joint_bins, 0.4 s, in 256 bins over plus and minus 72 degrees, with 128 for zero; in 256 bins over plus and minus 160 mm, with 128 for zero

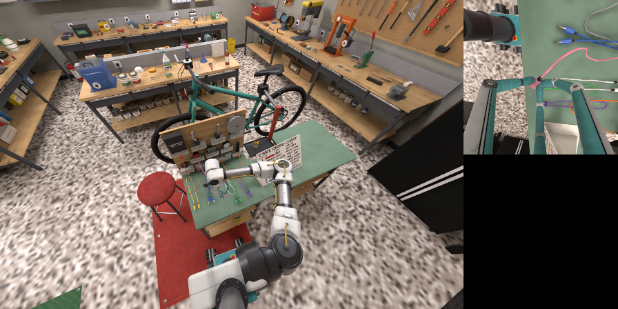R joints 76 34 -88 118 86 -99 106, 422 -92 165, -16 -13 -98, 92 -39 -10, 5, tips 0 -19 198, 3 1 199, -5 0 200. Torso joints 487. Base. Camera 12 -28 1167, 57 -17 -80, -30 -95 -1

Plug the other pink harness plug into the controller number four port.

130 137 125 124 110 145 48 23 128 125 129 132 130 130 125 130 130 128 128 128 128
